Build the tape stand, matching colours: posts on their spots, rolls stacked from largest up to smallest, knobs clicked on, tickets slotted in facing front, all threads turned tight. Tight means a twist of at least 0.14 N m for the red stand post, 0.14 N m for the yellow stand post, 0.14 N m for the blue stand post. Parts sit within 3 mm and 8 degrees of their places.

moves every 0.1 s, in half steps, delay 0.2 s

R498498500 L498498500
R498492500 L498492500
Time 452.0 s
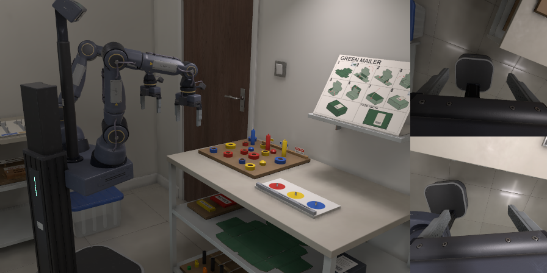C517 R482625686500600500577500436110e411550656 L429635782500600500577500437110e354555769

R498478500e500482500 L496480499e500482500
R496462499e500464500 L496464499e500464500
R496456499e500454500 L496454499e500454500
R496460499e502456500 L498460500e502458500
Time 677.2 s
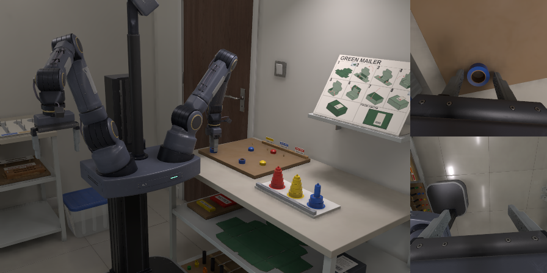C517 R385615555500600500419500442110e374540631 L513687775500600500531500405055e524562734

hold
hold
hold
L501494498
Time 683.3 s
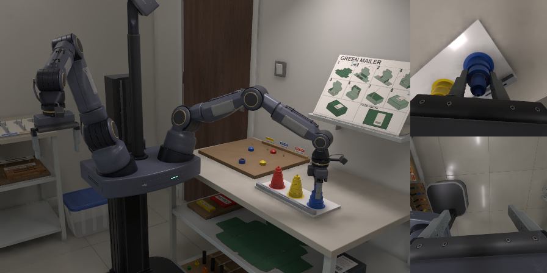C517 R385615555500600500419500442110e374540631 L612681623500600500487500401040e550589657

L499494502
L497468503
L495438509
L488414517
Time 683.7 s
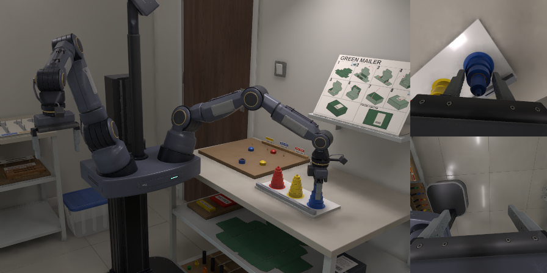C517 R385615555500600500419500442110e374540631 L612681623500600500487500401052e550589657

L482412532500500500496
L467432555499494502500
L453462580499488504500
L441486599498484506500
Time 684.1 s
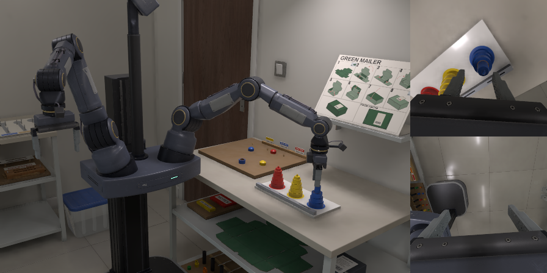C517 R385615555500600500419500442110e374540631 L610666626500600500487500401052e546578661

L435498610496480505500
L432504613496478505500
L429506616498476508500
L430506614498476508500
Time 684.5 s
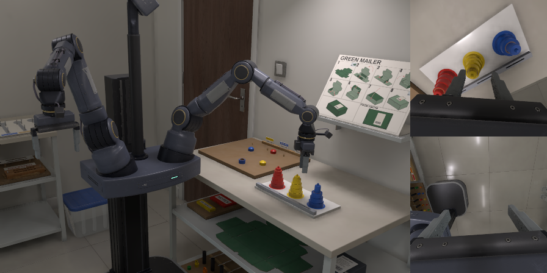C517 R385615555500600500419500442110e374540631 L600661645498600498497498400048e539564673

L430506614498476508500
L432508613498478508500
L432514615500478508500
L432522613500478508500
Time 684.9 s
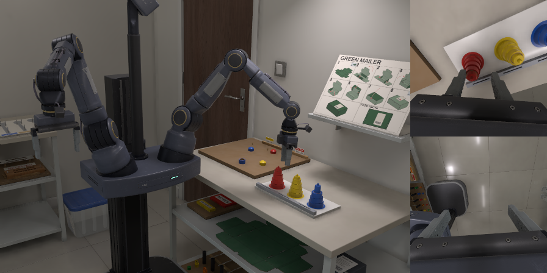C517 R385615555500600500419500442110e374540631 L586663668494600495515496401048e531554687

L432528613500478508500
L433530611500478508500
L433532611500478508500
L430532613500478508500
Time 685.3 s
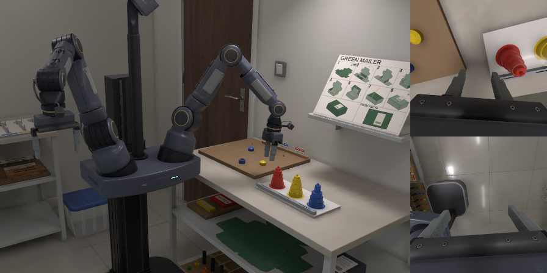C517 R385615555500600500419500442110e374540631 L572667692489599493531496405048e527551697

L433532609500478508500
L434532607500480506500
L437532604500482506500
L446524588501488504500
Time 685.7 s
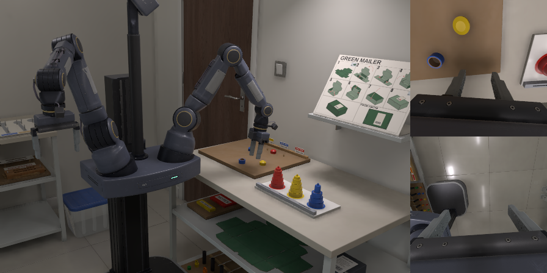C517 R385615555500600500419500442110e374540631 L559674714485598490545498411048e527552703

L461518566
L479510535
hold
hold
